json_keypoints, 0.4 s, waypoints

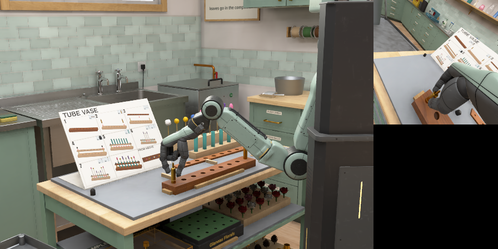R 139 535 92, -2 7 -100, 35 94 6, 9, tips 19 36 149, 21 75 150, 8 54 84, -14 50 75. Base. Camera -1382 484 592, 98 0 -22, 0 -100 -1
{"arm": {"points": [140.8, 527.2, 211.7, 133.5, 521.7, 91.2, 143.6, 548.8, 92.8], "thumb": [19.4, 36.3, 149.3], "index": [21.3, 74.9, 150.1], "middle": [8.3, 53.8, 84.0], "ring": [-13.5, 49.5, 74.7]}, "base": [0.0, 0.0, 0.000]}

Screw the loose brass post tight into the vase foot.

{"arm": {"points": [140.3, 527.5, 212.5, 135.3, 526.1, 92.2, 142.3, 544.8, 93.3], "thumb": [5.1, 46.0, 148.5], "index": [35.2, 66.2, 149.3], "middle": [8.3, 53.7, 83.1], "ring": [-13.5, 49.5, 74.1]}, "base": [-0.3, 0.0, 0.001]}
